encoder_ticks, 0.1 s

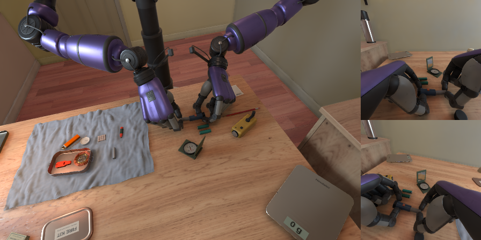R joints 58 -1 -94 87 34 -57 84, 521 333 11, -29 32 -90, 90 40 -15, 0, tips 29 63 195, 31 98 197, 12 78 111, -18 75 99, -39 73 90. L joints -30 58 -26 133 -31 -58 132, 478 423 8, 48 -36 -80, -70 -71 -10, 12, tips 30 -55 195, 30 -108 198, 11 -79 110, -18 -75 98, -39 -73 89. Torso joints 603. Camera 1036 549 672, -60 -25 -76, -30 95 -7
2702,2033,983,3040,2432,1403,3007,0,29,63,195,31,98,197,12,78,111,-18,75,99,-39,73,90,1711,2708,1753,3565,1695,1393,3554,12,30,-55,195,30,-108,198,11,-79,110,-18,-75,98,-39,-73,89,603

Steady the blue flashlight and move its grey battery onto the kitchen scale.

2706,2065,994,3071,2436,1418,2996,0,30,69,193,32,92,195,12,79,110,-18,75,98,-38,73,90,1711,2709,1753,3565,1695,1394,3554,0,30,-60,194,31,-102,196,11,-78,110,-18,-76,98,-38,-73,89,603
